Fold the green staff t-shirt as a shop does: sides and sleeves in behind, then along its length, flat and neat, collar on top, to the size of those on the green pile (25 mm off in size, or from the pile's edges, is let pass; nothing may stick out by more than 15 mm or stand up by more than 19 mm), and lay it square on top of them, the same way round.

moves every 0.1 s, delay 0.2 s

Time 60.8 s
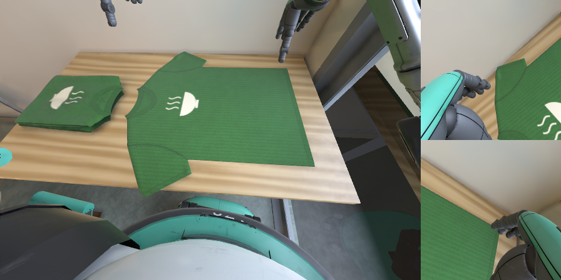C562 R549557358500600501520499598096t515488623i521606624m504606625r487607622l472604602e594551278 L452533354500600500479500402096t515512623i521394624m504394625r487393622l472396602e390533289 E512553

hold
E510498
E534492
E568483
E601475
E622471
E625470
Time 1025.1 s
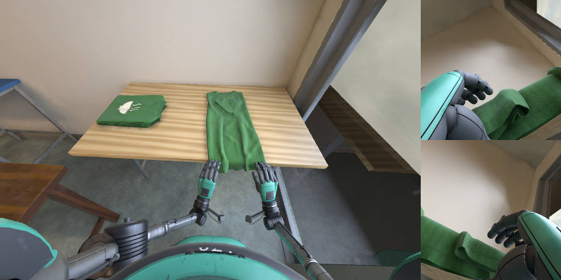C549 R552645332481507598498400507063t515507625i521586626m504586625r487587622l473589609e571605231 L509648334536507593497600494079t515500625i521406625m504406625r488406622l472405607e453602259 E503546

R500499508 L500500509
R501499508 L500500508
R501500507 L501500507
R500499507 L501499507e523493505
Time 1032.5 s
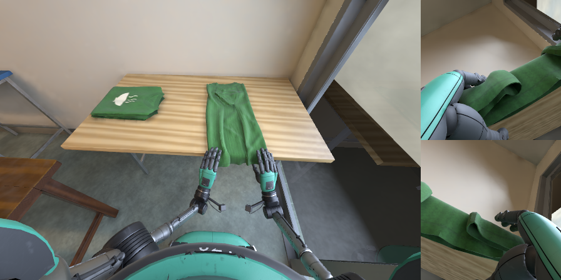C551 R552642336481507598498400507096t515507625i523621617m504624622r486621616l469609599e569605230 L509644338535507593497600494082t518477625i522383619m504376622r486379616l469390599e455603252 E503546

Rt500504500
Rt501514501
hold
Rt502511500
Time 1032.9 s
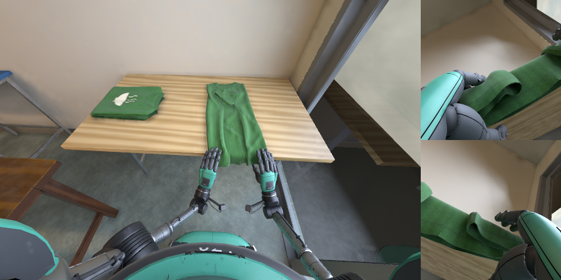C551 R552642336481507598498400507096t515510625i523621617m504624622r486621616l469609599e569605230 L509644338535507593497600494080t518474625i522383619m504376622r486379616l469390598e455603252 E503546

Rt501506500
hold
Rt500503500
hold
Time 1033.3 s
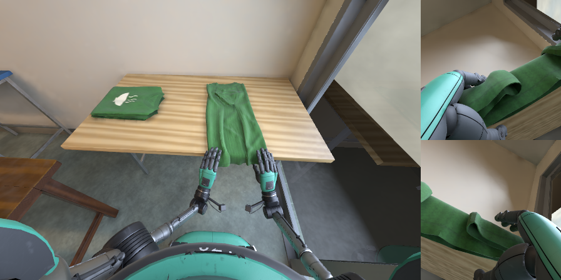C551 R552642336481507598498400507085t517521626i523621617m504624622r486621616l469609599e569605230 L509644338535507593497600494080t518474625i522383619m504376622r486379616l469390598e455603252 E503546

hold
Rt501502499
Rt501503499
hold
Rt500501500
hold
Le496499505
hold
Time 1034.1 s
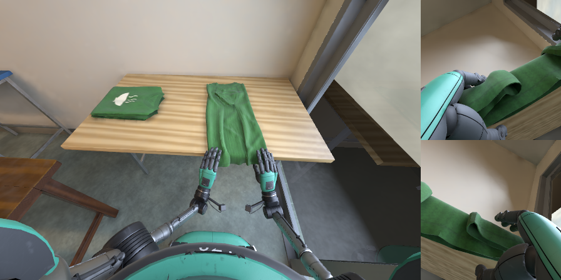C551 R552642336481507598498400507081t518526625i523621617m504624622r486621616l469610599e569605230 L509644338535507593497600494080t518474625i522383619m504376622r486379616l469390598e455603252 E503546

Le493499508
R500498500 L500498500
R500493500 L499497500
R500490499 L500496499
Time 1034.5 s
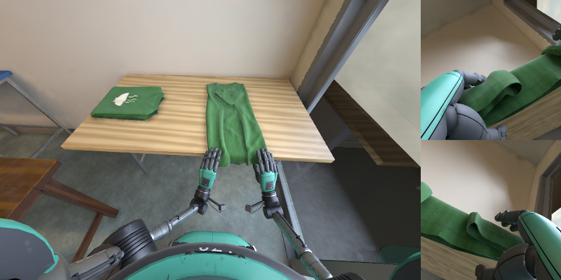C551 R552642336481507598498400507081t517526625i523621617m504624622r486621616l469610598e569605230 L509644338536507593498600494080t518474625i522383619m504376622r486379616l469390598e452602254 E503546

R500490499 L500496499
R500492499 L500496499
R500493499 L500497500
R500495498 L500497499
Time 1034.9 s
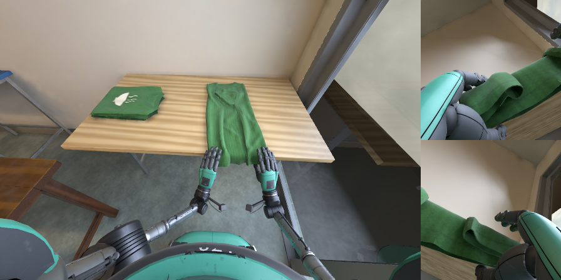C551 R552638336481507598498400507081t517526625i523621617m504624622r486621616l469610598e570604227 L509642338535507593497600493080t518474625i522383619m504376622r486379616l469390598e450603253 E503546

R500497497 L500498497
R500498496 L500498496
R499498495 L500498495
R499499494 L499498494
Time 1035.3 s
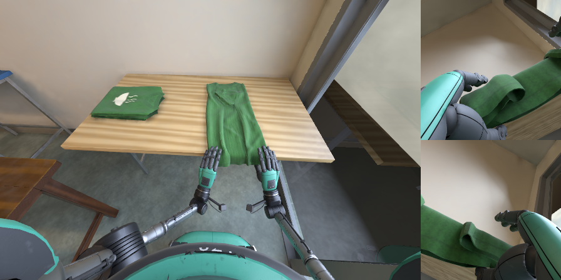C551 R552637335481507598498400507081t517526625i523621617m504624622r486621616l469610598e571604224 L509642337535507593497600493080t518474625i522383619m504376622r486379616l469390598e448603251 E503546

R500499493 L499499493
R500498494 L500499494
R500498495 L500498494
R500498496 L500497495
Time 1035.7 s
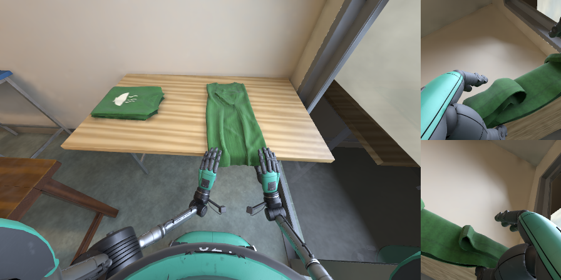C551 R552636332481507598498400507081t517526625i523621617m504624622r486621616l469610598e571604222 L509641335535507593497600493080t518474625i522383619m504376622r486379616l469390598e446604249 E503546

R500498496 L499498495
R499497497 L500497495
R499497497 L500497494
R500497497 L500496495e493500499
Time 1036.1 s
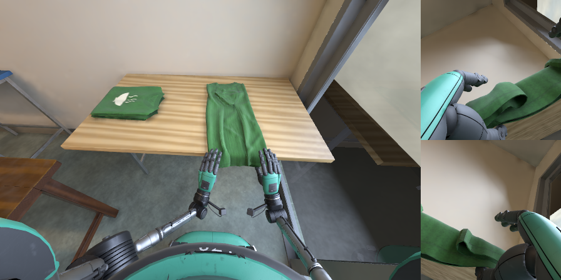C551 R552635331481507598498400507081t517526625i523621617m504624622r486621616l469610598e571604220 L509640333535507593497600493080t518474625i522383619m504376622r486379616l469390598e444605247 E503546

R500497497 L499497495e492500500
R500496497 L500496495e492500500
R500495497 L500495495e492500499
R500495498 L500494496e491499500
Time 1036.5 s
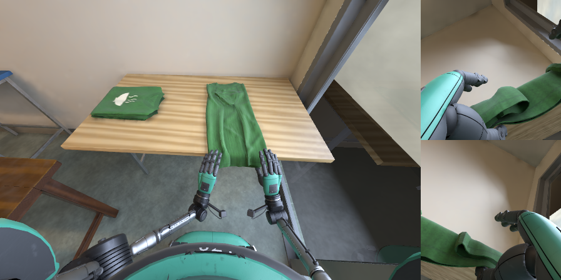C551 R552634330481507598498400507081t517526625i523621617m504624622r486621616l469610598e572603218 L509639331535507593497600493080t518474625i522383619m504376622r486379616l469390598e441605246 E503546

R500496498 L500494496e492499500
R500495499 L500494496e492500499
R500495500 L500494497
R500495500 L500493497
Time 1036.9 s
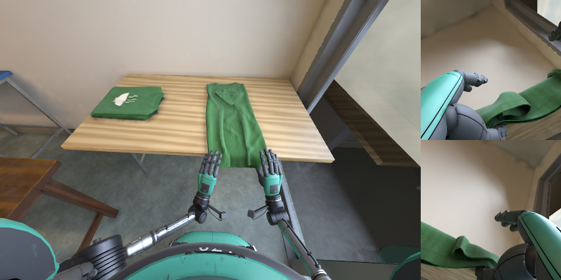C551 R552632329481507598498400507081t517526625i523621617m504624622r486621616l469610598e572603216 L509637329535507593498600493080t518475625i522383619m504376622r486379616l469390598e438604246 E503546

R500494500 L499492498
R500495500 L499492498
R500495500 L500492498
R500495500 L500492499
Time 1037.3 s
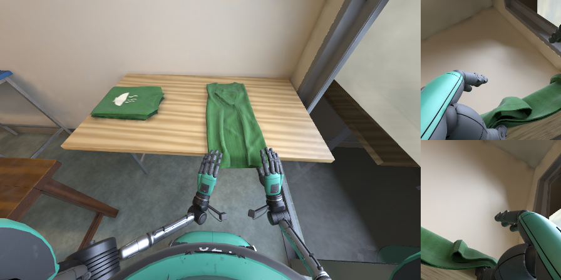C551 R552630329481507598498400507081t517526625i523621617m504624622r486621616l469610598e573602215 L509634328535507593497600493080t518475625i522383619m504376622r486379616l469390598e435604244 E503546

R500495500 L500492499
R500495500 L500492499
R500495500 L500492499
R500495500 L500492500
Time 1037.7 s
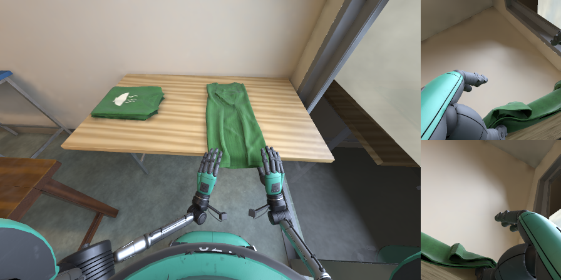C551 R552628329481507598498400507081t517526625i523621617m504624622r486621616l469610598e573602214 L509631327535507593497600493080t518475625i522383619m504376622r486379616l469390598e433604243 E503546

R500496500 L500492500
R500496501 L500493500
hold
hold
